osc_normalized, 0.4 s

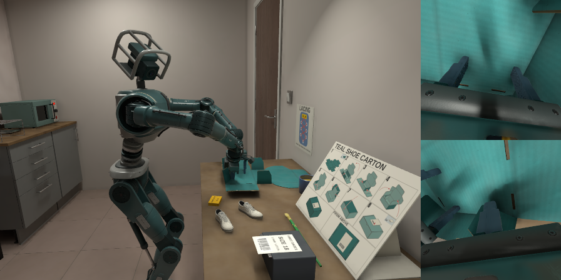R 464 -81 30, -1 42 -91, -9 -90 -42, 0. L 502 33 15, 0 0 -100, -100 8 0, 79. Base. Camera 296 -1334 507, 5 97 -22, 100 -6 -3

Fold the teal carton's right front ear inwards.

[-0.073, 0.056, -0.011, 0.000, 0.000, 0.000, 1.00, 0.000, 0.000, 0.000, 0.000, 0.000, 0.000, -0.45, 0.000, 0.000, 0.000]
